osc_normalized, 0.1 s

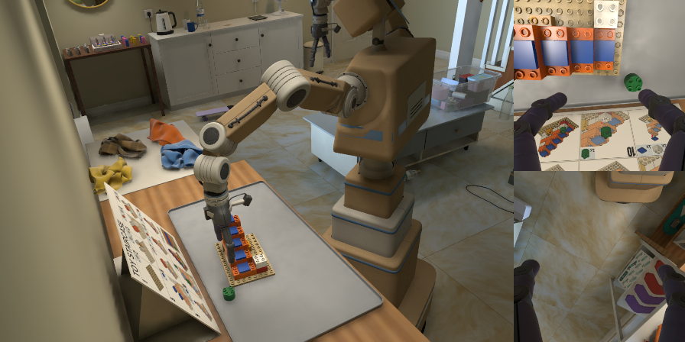R 349 -213 352, 0 0 -100, 0 100 0, 126, tips 0 -74 146, 0 74 147. L 136 728 120, 0 -1 -100, -85 53 -1, 79, tips 0 51 146, 0 -44 146. Base. Camera -460 1321 814, 54 -68 -50, -81 -58 -8

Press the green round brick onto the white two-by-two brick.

[0.000, 0.000, 0.000, 0.000, 0.000, 0.000, -1.00, 0.000, 0.000, 0.000, 0.000, 0.000, 0.000, -0.062, 0.082, -0.101, 0.000, 0.000, 0.000, -0.08, 0.000, -0.015, 0.000, 0.000, 0.022, 0.000, 0.000, 0.000, 0.000]
